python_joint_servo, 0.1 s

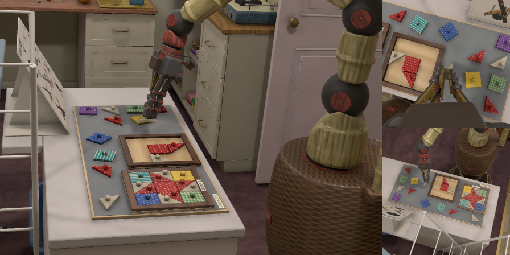R joints 31 -3 45 90 24 40 -72, 546 -224 84, 28 13 -95, 41 -91 0, 9. Torso joints 182. Camera 699 1558 795, -15 -91 -39, -99 12 8
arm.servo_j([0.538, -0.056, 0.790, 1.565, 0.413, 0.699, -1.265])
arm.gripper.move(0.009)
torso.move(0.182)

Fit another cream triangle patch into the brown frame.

arm.servo_j([0.484, -0.145, 0.793, 1.656, 0.401, 0.670, -1.173])
arm.gripper.move(0.006)
